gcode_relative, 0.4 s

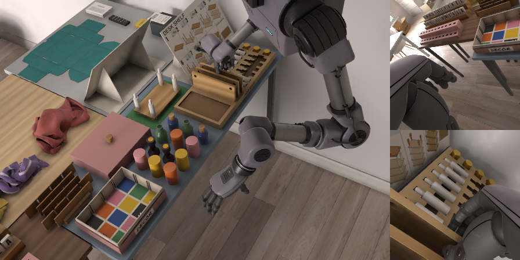R 47 -442 114, 11 8 -99, -79 -59 -14, 17, tips 15 31 124, 22 63 125, 5 63 125, -11 40 66, -27 38 60. L 333 301 322, -6 7 -100, -99 13 7, 96, tips 15 12 123, 26 -105 124, 5 -106 125, -16 -106 122, -40 -102 103. Base. Camera 564 931 1377, -17 -65 -75, -93 35 -9

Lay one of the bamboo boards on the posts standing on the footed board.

T1 G91 G1 X0.0 Y0.0 Z-4.0 A0.0 B0.0 C0.0 S16.1
T1 M100 (thumb) 0.3 2.0 0.3
T1 M100 (index) 0.1 -1.1 0.0
